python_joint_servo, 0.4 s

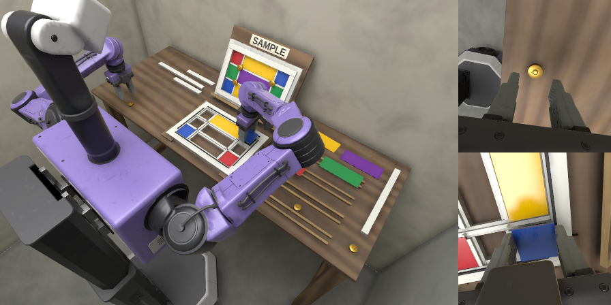R joints 115 19 56 90 -45 -71 -12, 529 -43 45, 6 9 -99, 100 2 6, 54. L joints 146 114 45 120 -51 -137 -23, 353 474 65, 0 0 -100, 100 3 0, 41. Torso joints 696. Base. Camera -51 -449 819, 47 40 -79, 65 -76 0
right.servo_j([1.999, 0.326, 0.980, 1.572, -0.791, -1.242, -0.216])
right.gripper.move(0.054)
left.servo_j([2.555, 1.981, 0.789, 2.101, -0.886, -2.393, -0.408])
left.gripper.move(0.041)
torso.move(0.696)
base.move(0.000, 0.000, 0.000)

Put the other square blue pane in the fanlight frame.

right.servo_j([1.977, 0.328, 0.974, 1.565, -0.802, -1.226, -0.238])
right.gripper.move(0.045)
